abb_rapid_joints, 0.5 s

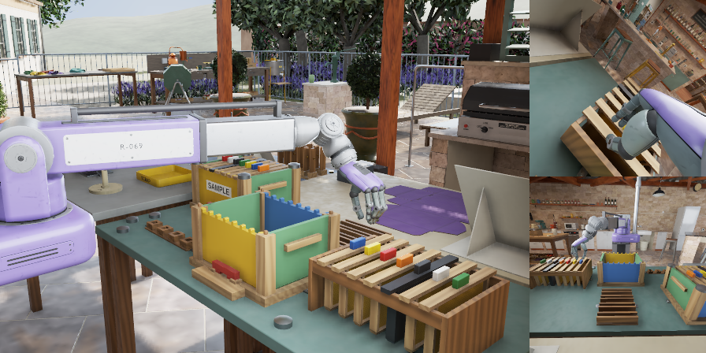R joints 18 89 192 -33 -71 64, 731 -315 982, 0 0 -100, 23 -97 0, 22, tips 15 29 122, 21 66 123, 4 66 123, -13 67 120, -27 69 108. Torso joints 691. Base. Camera -246 -1086 1398, 62 74 -25, 76 -65 0
MoveAbsJ [18.2,89.3,192.2,-32.8,-70.8,64.4], vmax, fine, tool0;
g_MoveTo 22.4;
Set_thumb [14.9,29.0,121.9];
Set_index [21.0,66.4,123.3];
Set_middle [3.8,66.4,122.9];
Set_ring [-12.5,66.7,119.6];
Set_little [-27.5,68.9,107.5];
Set_torso [690.6];
Set_base [0.0,0.0,0.0];

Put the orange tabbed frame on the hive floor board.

MoveAbsJ [27.3,88.8,215.0,-33.6,-71.5,66.0], vmax, fine, tool0;
Set_thumb [15.2,29.2,122.3];
Set_index [20.3,66.3,123.3];
Set_middle [3.7,66.0,123.1];
Set_ring [-12.5,66.6,119.6];
Set_little [-27.4,69.2,108.0];
Set_base [0.1,0.1,0.0];
